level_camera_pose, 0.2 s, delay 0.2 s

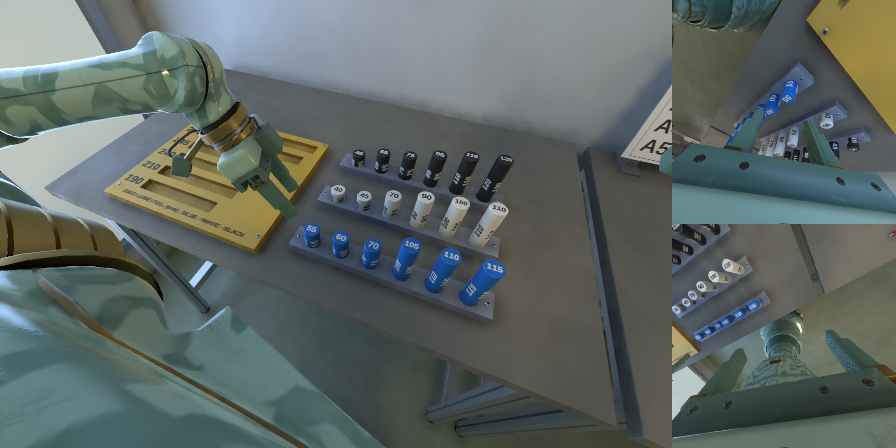R 272 116 112, 0 100 0, 79 0 -61, 110. L -75 333 316, 48 87 -8, -8 14 99, 56. Base. Head 38 52. Camera 470, 0 79 62, 100 0 0
R568529278500600500579500439110 L481583329548587492492514599056 B500500500 E500500

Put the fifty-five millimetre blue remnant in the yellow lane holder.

L479593331559579482518508598056
